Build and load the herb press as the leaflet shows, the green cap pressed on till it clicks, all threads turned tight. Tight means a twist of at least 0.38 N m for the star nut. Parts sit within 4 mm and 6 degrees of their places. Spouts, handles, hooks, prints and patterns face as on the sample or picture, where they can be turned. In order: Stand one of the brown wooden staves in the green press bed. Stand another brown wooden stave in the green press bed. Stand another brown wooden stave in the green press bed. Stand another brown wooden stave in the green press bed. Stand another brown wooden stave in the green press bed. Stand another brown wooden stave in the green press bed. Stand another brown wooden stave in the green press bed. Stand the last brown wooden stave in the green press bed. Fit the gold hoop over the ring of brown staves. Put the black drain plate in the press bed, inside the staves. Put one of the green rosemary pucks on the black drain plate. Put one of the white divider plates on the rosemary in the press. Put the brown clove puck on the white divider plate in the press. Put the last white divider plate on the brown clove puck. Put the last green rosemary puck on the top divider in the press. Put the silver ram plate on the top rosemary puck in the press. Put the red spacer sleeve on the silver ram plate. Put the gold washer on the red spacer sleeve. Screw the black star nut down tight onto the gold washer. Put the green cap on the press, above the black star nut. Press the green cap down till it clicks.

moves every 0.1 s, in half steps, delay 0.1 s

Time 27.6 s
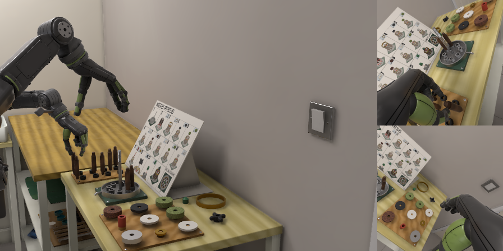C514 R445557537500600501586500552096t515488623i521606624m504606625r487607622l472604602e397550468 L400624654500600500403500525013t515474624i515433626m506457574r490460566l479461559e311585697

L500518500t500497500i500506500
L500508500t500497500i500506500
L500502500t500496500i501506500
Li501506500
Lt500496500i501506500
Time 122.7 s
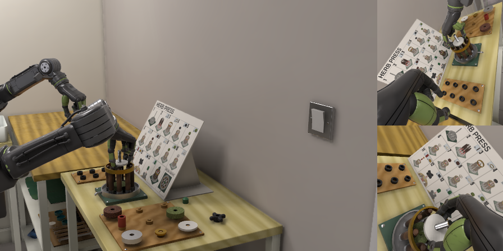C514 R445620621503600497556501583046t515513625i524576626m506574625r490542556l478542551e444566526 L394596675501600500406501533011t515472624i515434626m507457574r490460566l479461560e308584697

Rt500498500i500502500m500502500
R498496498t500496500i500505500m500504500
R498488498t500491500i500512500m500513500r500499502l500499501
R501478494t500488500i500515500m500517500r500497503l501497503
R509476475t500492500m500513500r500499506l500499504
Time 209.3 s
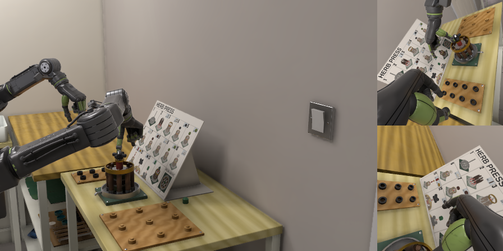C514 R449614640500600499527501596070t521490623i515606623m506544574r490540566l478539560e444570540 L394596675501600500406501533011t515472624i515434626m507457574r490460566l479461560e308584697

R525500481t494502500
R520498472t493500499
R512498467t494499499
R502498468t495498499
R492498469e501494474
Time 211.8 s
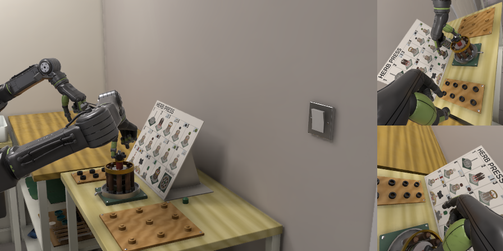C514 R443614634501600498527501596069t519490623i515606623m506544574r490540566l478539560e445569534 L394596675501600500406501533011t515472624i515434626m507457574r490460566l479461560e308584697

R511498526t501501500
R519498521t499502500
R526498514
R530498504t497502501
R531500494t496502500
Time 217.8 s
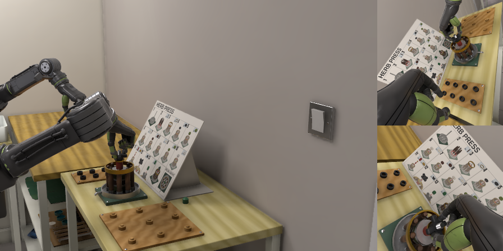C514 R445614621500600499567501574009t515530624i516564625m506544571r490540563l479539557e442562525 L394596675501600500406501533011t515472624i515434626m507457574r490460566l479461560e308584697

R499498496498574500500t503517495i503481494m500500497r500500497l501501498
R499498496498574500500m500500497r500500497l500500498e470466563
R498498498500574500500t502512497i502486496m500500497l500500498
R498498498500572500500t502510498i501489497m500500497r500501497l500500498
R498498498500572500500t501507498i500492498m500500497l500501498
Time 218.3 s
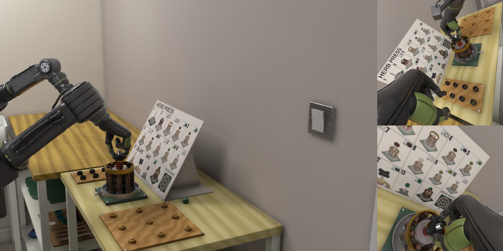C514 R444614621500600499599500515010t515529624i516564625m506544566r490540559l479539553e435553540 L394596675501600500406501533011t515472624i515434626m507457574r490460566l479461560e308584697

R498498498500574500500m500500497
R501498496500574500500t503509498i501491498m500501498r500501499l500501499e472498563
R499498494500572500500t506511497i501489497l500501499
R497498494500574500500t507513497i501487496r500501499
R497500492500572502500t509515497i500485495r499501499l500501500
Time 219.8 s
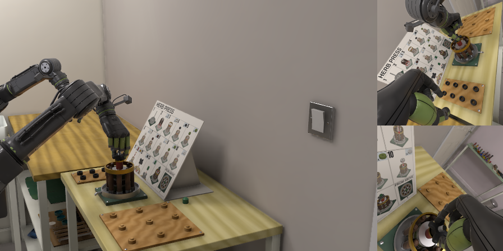C514 R445614621501600499564499423007t500530622i520560625m506545563r490543556l478542551e425556565 L394596675501600500406501533011t515472624i515434626m507457574r490460566l479461560e308584697

R495498491500442502500t511488502i498515501m500499510r500498508l501498507
R497498492500438502500t511487501i498517500m500499509r500499507
R499498494500436502500t512486501i497518500
R501496496502440502500t507493500i497513499r500500502l500500502
R500488498502462500500t502499500i498502500
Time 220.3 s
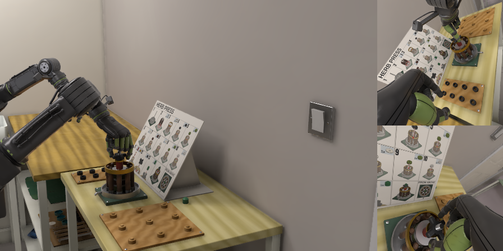C514 R444614620500600499595499468031t516515624i516579625m506543574r490540565l479540558e429553554 L394596675501600500406501533011t515472624i515434626m507457574r490460566l479461560e308584697

R500476498500484500500t499502500i500497500r500500501
R500454498500488500500
R507440495500482500500
R529462480500474500500
R553500465502468500500
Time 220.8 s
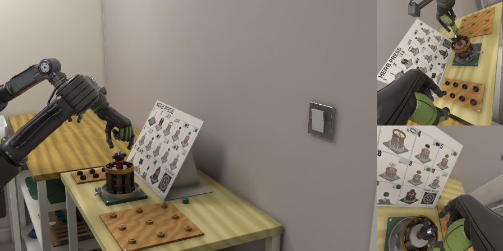C514 R446604620500600499599499488030t516516624i515578625m506543574r490540566l478540559e430550547 L394596675501600500406501533011t515472624i515434626m507457574r490460566l479461560e308584697

R570532455502466500500
R575548453500468500500
R573552453500470500500
R570552455500470500500
R573552453500470498500
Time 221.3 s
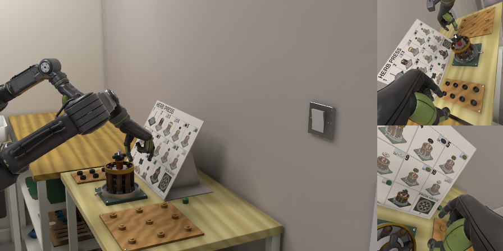C514 R465614609500600499598501518029t516516624i515578625m506543574r490540566l478540559e440558529 L394596675501600500406501533011t515472624i515434626m507457574r490460566l479461560e308584697

R575554453502470498500
R574554457502470500500
R576554461500470500500
R580552474500468498500e511542475
R582550491500466498500
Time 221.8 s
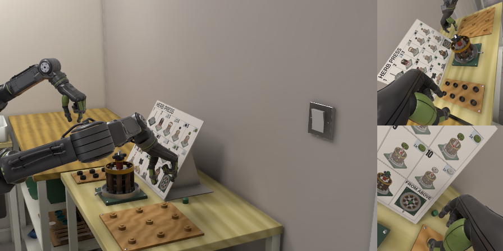C514 R486629599500600499589501545029t516516624i515578625m506543574r490540566l478540559e445572513 L394596675501600500406501533011t515472624i515434626m507457574r490460566l479461560e308584697

R573542514500470498500
R561532530502476498500
R539522529502482498500
R520516517500488498500
R507508505
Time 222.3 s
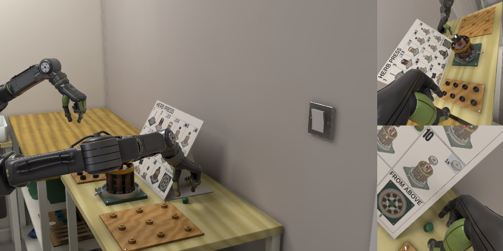C514 R502639604500600499576501564029t516516624i515578625m506543574r490540566l478540559e449582518 L394596675501600500406501533011t515472624i515434626m507457574r490460566l479461560e308584697

hold
R498496500
hold
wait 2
R498498500
R496496501
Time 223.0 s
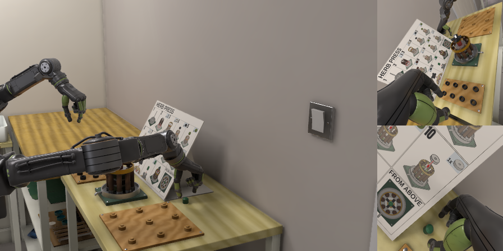C514 R502640604500600499576500565029t516516624i515578625m506543574r490540566l478540559e449583520 L394596675501600500406501533011t515472624i515434626m507457574r490460566l479461560e308584697

hold
hold
hold
R496514497500498502500t499504500i499496500
R494528497
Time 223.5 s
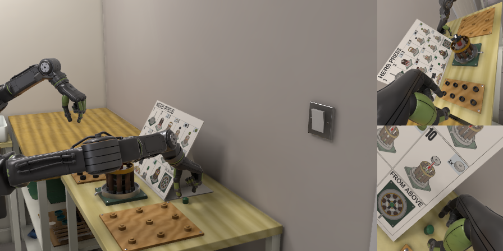C514 R502640605500600499576500565029t516516624i515578625m506543574r490540566l478540559e449583520 L394596675501600500406501533011t515472624i515434626m507457574r490460566l479461560e308584697

R496532497i500496500
R498526498t500503500i500496500
R498516498t500503500
R498508498t500503500i500496500
Rt500503500
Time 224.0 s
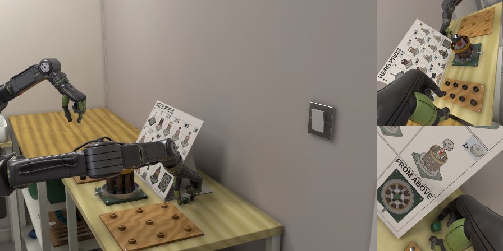C514 R501647605500600499575501566021t515522624i515572625m506543574r490540566l478540559e450586520 L394596675501600500406501533011t515472624i515434626m507457574r490460566l479461560e308584697

Rt500503500i500496500
R498502498500500500500t500503500
Rt500503500i500496500
Rt500503500i500496500
Rt500503500i501495500
Rt500498500
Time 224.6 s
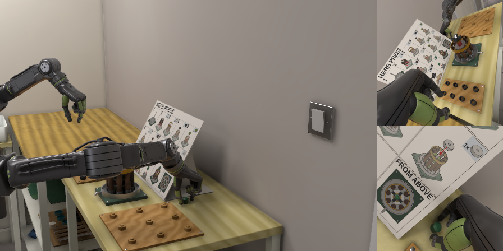C514 R502647605500600500575500566015t515526624i515570625m506543574r490540566l478540559e450586520 L394596675501600500406501533011t515472624i515434626m507457574r490460566l479461560e308584697

Ri501494500
hold
Ri500494500
Ri500494499
Ri500493499
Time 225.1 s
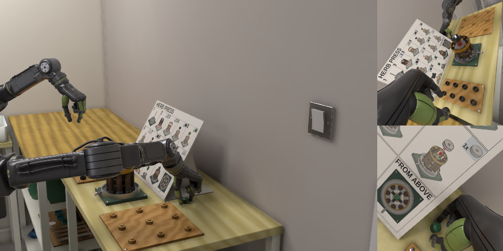C514 R502647605500600500575500566015t515525624i515566626m506543574r490540566l478540559e450586520 L394596675501600500406501533011t515472624i515434626m507457574r490460566l479461560e308584697

Ri501494500
Ri501495500
Ri501494500
Ri501493499
Ri501493499
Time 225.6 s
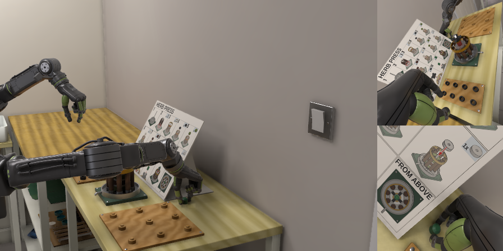C514 R502647605500600500575500566012t515524624i516559626m506543574r490540566l478540559e450586520 L394596675501600500406501533011t515472624i515434626m507457574r490460566l479461560e308584697

Rt500501500
Rt501514497i502487495m500500498r500500499l500500499
Rt502526492i504477489m500500497r500500497l500500497
Rt504532488i506471484m500500497l501500497
R498492498t504531489i506473485m500500497r500500497
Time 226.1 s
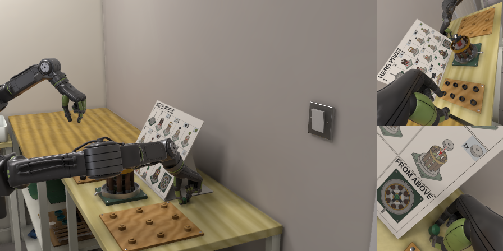C514 R502647605500600499575500566008t515526624i517554625m506543573r490540565l478540558e450586520 L394596675501600500406501533011t515472624i515434626m507457574r490460566l479461560e308584697

R498480498i505472485m500500497r500500497l501501498
R498454498t504525492i505477489m500500497l501501498
R498430498t503517496i503485494m500500497r500500497l500500498
R498408500t502514497i502488496m500500497l500500498
R498398500i502487495m500500497r500501497l500500498e489456505
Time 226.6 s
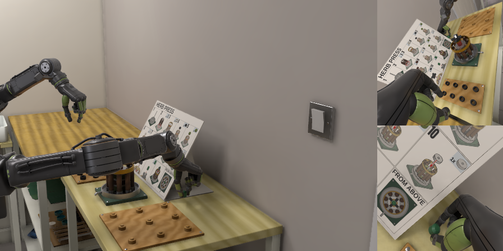C514 R501638604500600499575501566007t515527624i517554625m507543568r490540561l479540554e449583519 L394596675501600500406501533011t515472624i515434626m507457574r490460566l479461560e308584697

R492394501m500500497l500501498e487454506
R481396504500498500500r500501498e487456506
R456414510500494500500
R429436521500490500500t502514496m500501498r500501499l500501499
R408464526500488500500
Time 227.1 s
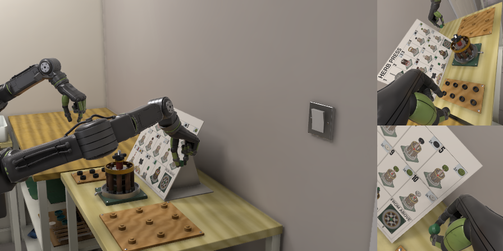C514 R497612606500600499574500568007t515527624i516554626m507543564r490541557l478541552e446571520 L394596675501600500406501533011t515472624i515434626m507457574r490460566l479461560e308584697

R399480529500486502500m500501499
R397488529500486502500t503518495i503483493r499501499
R399490529500486500500t503521494i504480491
R397488529502486500500t503524492i504477489e487474508
R397488529502486502500t503527491i505474487
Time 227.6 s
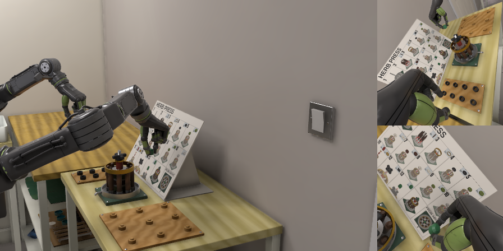C514 R471607613501600499565501576007t515527624i516554625m507545563r490542556l478542551e443566518 L394596675501600500406501533011t515472624i515434626m507457574r490460566l479461560e308584697

R402490527500488502500t504530489i506472485
R412492525500490500500
R433494519500492500500t504529489
R458500511500494502500t504525491i505475488
R479502503500496502500t503522492i504478489r500501499
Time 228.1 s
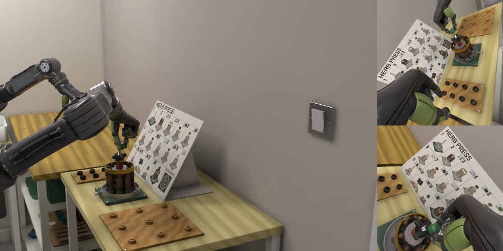C514 R447605620501600499557500582006t515528624i516554625m507545563r490542556l478542551e440560523 L394596675501600500406501533011t515472624i515434626m507457574r490460566l479461560e308584697

Rt502514496i503486494m500501499
R498498498t501512497i502487495
Rt502513497
Ri501486494
R500498498502500498500t502519494i503482492m500499501
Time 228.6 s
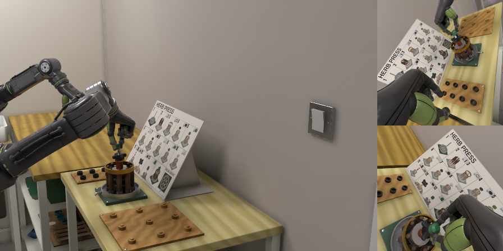C514 R444606621500600499556501583008t515527624i516555626m507546562r490543556l478542551e440559524 L394596675501600500406501533011t515472624i515434626m507457574r490460566l479461560e308584697

R502498498503500496500
R503500496503500496500t502521494i503481492
R503500496501500496500
R503500496501500494500
R502500498503500494500t505520494i499479491
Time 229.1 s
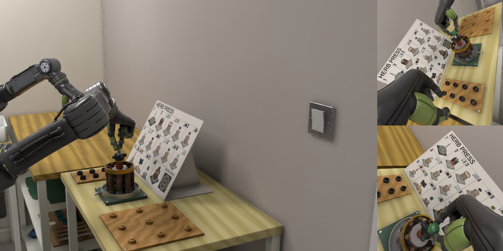C514 R445606621503600500555498583006t514528624i522554626m507545563r490543556l478542551e440559523 L394596675501600500406501533011t515472624i515434626m507457574r490460566l479461560e308584697

R502500498503500494500
R502500498503500494500
R500504498
R501508496500500498500i504480492
R501512496
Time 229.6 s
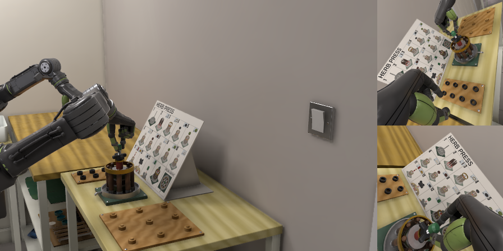C514 R446606621508600502555494583006t517528624i516554626m507545563r490543556l478542551e440559523 L394596675501600500406501533011t515472624i515434626m507457574r490460566l479461560e308584697

R501514496i504480491
R501516496500500500500t503525491i505476488
Rt503529489i506472485
Rt503533486i506469482
Rt504537484i508465479
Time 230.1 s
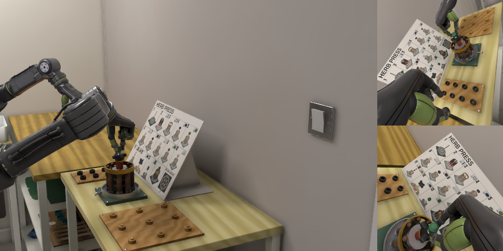C514 R446608621509600502555493583005t517529624i516553626m507545563r490543556l478542551e441560523 L394596675501600500406501533011t515472624i515434626m507457574r490460566l479461560e308584697

Rt504535485i507466480
Rt502517495i503484493
R498498498t501499500i500501500
Rt501497500i499502500
R500496498t501495500i499503500
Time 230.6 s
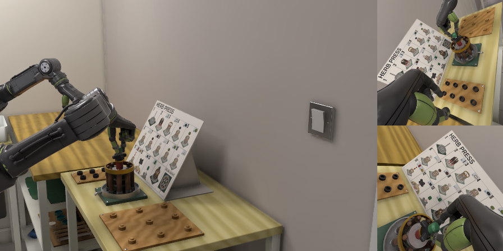C514 R446609621508600502555494583006t516528624i518555626m507545563r490543556l478542551e441560523 L394596675501600500406501533011t515472624i515434626m507457574r490460566l479461560e308584697

Rt500489500i498516499m500500502r500499502l500499501
R498498498500500502500t499490500i498518499m500499507r500498506l501498505
R496498497499500504500t499496500i499512499m500500505r500499504l500498504
Rt499504500i500503500m500500506r500497504l501498504
R499498496497502504500m500500505r500498504l501498503
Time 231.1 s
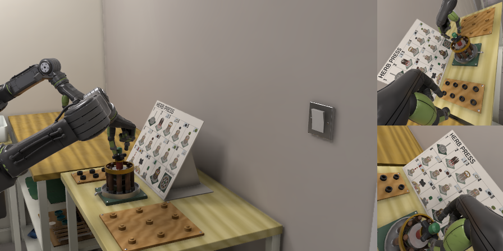C514 R446609621507600502555495583026t516517624i515572625m507544568r490541560l478540555e441561523 L394596675501600500406501533011t515472624i515434626m507457574r490460566l479461560e308584697

Rt500504500i500499500m500499505l501499503
R497498496499500504500m500500502
R496498497499500504500m500500501r500500502l500500501
R498498498499500504500l500500501
R496500497497500504500r500501502e498494502
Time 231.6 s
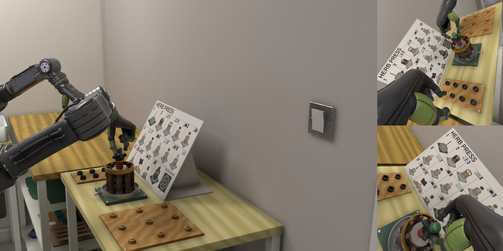C514 R445609621504600500556498583020t515522624i515571625m507544573r490539564l479538558e441561523 L394596675501600500406501533011t515472624i515434626m507457574r490460566l479461560e308584697

Rl500501501
R499498496500500502500
R499498496
R499498496500500502500
hold
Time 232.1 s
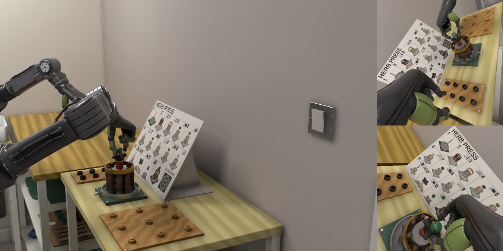C514 R445609621501600499556500583020t515523624i515571625m507544574r490540566l478539559e441560523 L394596675501600500406501533011t515472624i515434626m507457574r490460566l479461560e308584697

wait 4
R501498496
hold
hold
Rt500501500i500499500
R498496498t500504500i500496500
hold
Rt500504500i500496500
Rt500503500i500496500
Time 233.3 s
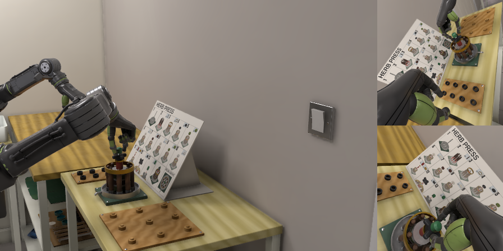C514 R445609621500600499556501583015t515526624i515568625m507544574r490540566l478539559e441560523 L394596675501600500406501533011t515472624i515434626m507457574r490460566l479461560e308584697

R498498498t500503500i500496500
Rt500503500i500496500
Rt499503500i500496500
Rt499503500i500496500
Rt500504500i500501500
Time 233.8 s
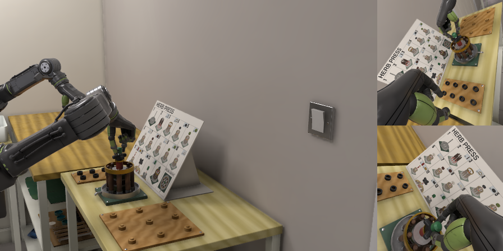C514 R445609621500600499556501583009t515530624i515563625m507544574r490540566l478539559e441560523 L394596675501600500406501533011t515472624i515434626m507457574r490460566l479461560e308584697

Rt501510497i502489496m500500499r500500499l501500499
Rt502519493i503480492m500500497r500500497l501500497
Rt503522491i504475490
Rt503522491m500500497r500500497l501500497
Rt503523491i504475489m500500497r500500497l501500498
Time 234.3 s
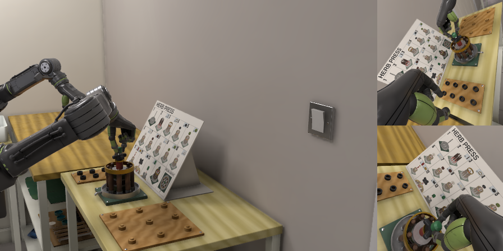C514 R445609621501600499556501583004t515533623i516561625m507544571r490540564l479539557e441560523 L394596675501600500406501533011t515472624i515434626m507457574r490460566l479461560e308584697

R496502497t506526489i502471486m500500497l500500498
R496508497t508528488i502469484m500500497r500500497l500500498
R498514498t509530486i505468483m500500497l500500498
R498516498500500500500t509534483i507465481m500500497r500501497l500501498
Rt509537480i508464479m500500497r500501497l500501498
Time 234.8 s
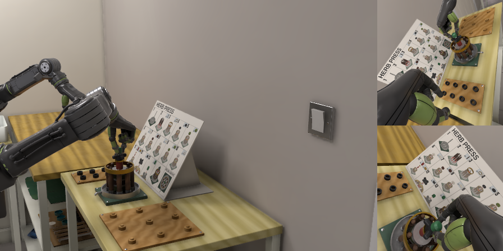C514 R445610621501600499556500583003t513534623i516559624m507544567r490540560l479539554e441561523 L394596675501600500406501533011t515472624i515434626m507457574r490460566l479461560e308584697

Rm500500497
Rt509536481m500501498r500501498l500501499
hold
Rt507528488i506472486
R496512497t502510497i502490497r500500501
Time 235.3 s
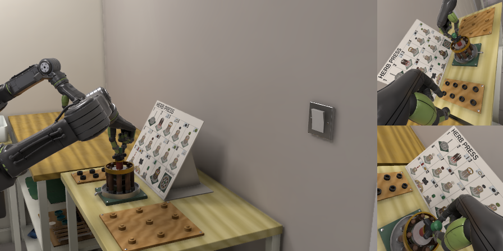C514 R445610621501600500556499583003t514534623i516559624m507545563r490542557l478541551e441561523 L394596675501600500406501533011t515472624i515434626m507457574r490460566l479461560e308584697

R496508497t500499500i500501500m500499501r500499501l500499500
R498506498t500497500i500503500
R498502498t500496500i500503500
R498500498
R498494498
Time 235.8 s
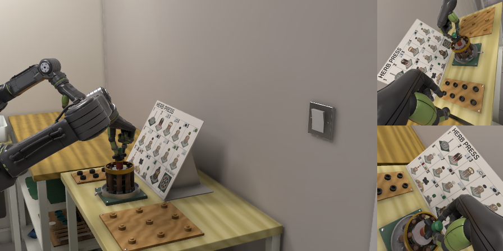C514 R445610621501600499556500583008t513531623i516563625m507544564r490541557l478540552e441561523 L394596675501600500406501533011t515472624i515434626m507457574r490460566l479461560e308584697

R499484496t501498500m500500502r500500502l501500502
R499474496i499501500m500500505r500500503l501500503
R501470496t501498501i499502500m499500506r500500503l500499503
R500474498m499500505l500499505
R498484498t501499501m499501504r500500502
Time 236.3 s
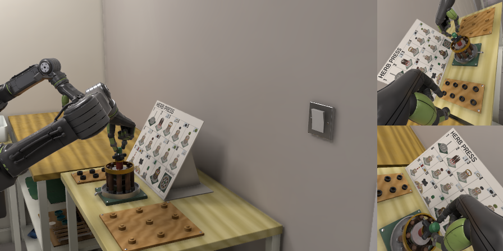C514 R445606621501600499556500583012t514528623i515565625m507543568r490541560l479540554e440559523 L394596675501600500406501533011t515472624i515434626m507457574r490460566l479461560e308584697

Ri500501500m500500502r500500502l501500504
Rm500500502r500500502
Rm500500502r500500502
Rt500505500i500497500m500500503r500500503
Rm500500502
Rt500505500i500497500
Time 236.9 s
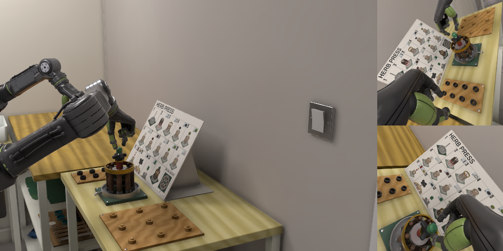C514 R444604621501600499556501583013t515528624i515567625m506543573r490540564l479539559e440559523 L394596675501600500406501533011t515472624i515434626m507457574r490460566l479461560e308584697

Rt500504500i500497500
Rt500504500i500497500
Rt500504500i500496500
Rt500504500i500496500
Rt500504500i500496500
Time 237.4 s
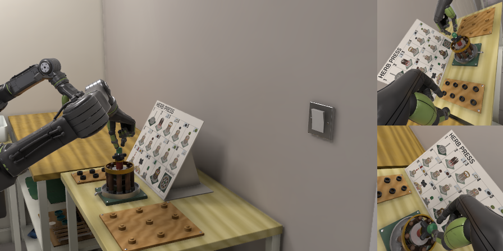C514 R444604621501600499556501583003t515535624i515562625m506543574r490541566l479539559e440559523 L394596675501600500406501533011t515472624i515434626m507457574r490460566l479461560e308584697

Rt500504500i501496500
Rt500504500i501496500
Rt500504500i501496500
Rt500504500i500496500
Ri500496500
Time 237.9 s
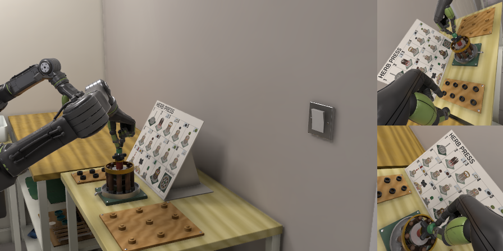C514 R444604621501600499556501583000t515541624i517556625m506543574r490541566l479539559e440559523 L394596675501600500406501533011t515472624i515434626m507457574r490460566l479461560e308584697

Ri500496500
R500498498t500505498i500496498
Rt501511496i502490496m500500498r500500498l500500498
Rt502516494i503485494m500500497r500500497
Rm500500497l501500497
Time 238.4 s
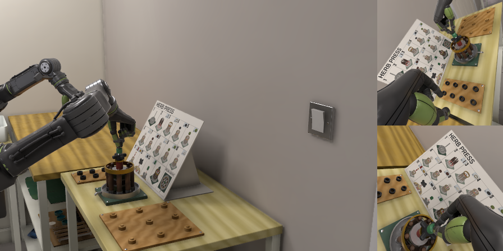C514 R445604621501600499556501583000t515543624i516554625m506543574r490541565l479539559e440559523 L394596675501600500406501533011t515472624i515434626m507457574r490460566l479461560e308584697

Rm500500497r500500497
R499500496m500500497r500500497l501501497
Rm500500497
Rm500500497r499500497l500500498
R500502498m500500497l500500498
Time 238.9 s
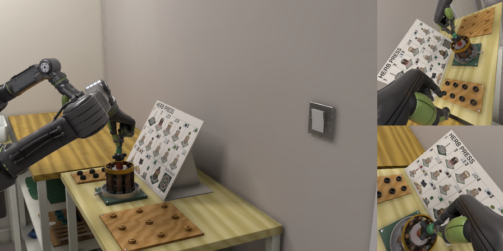C514 R444604621501600499556500583000t515544624i518553626m506543568r491540560l479540555e440559523 L394596675501600500406501533011t515472624i515434626m507457574r490460566l479461560e308584697

R500506498m500500497r500501497l500500498
R501514496t501511496i500490496m500500497r500501498
R501520496t501508498i500493498m500501499r500502499l500501499
R501528496m500501501r500501501l500501501
R501534496m500500503r500500502
R501540496t501508497i501493497r500500502l500500502
